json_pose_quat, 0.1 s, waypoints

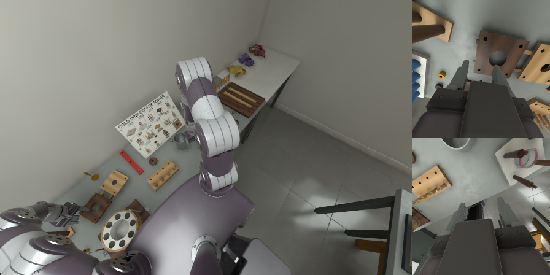R 313 -313 243, 0 0 -100, -25 -97 0, 70. L 521 371 91, -1 0 -100, 32 -95 0, 55. Base. Head -48 58. Camera -10 -50 962, 36 -39 -85, -74 -67 0
{"right": {"position": [0.313, -0.313, 0.243], "rotation": [0.002, 0.992, -0.128, 0.001], "gripper": 0.070}, "left": {"position": [0.521, 0.371, 0.091], "rotation": [0.000, 0.986, 0.165, -0.003], "gripper": 0.055}, "base": [0.000, 0.000, 0.000], "head": [-0.832, 1.012]}

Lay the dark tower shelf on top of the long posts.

{"right": {"position": [0.310, -0.307, 0.241], "rotation": [-0.004, 0.993, -0.121, 0.001]}, "left": {"position": [0.525, 0.370, 0.085], "rotation": [0.001, 0.987, 0.161, 0.001]}, "head": [-0.821, 1.010]}
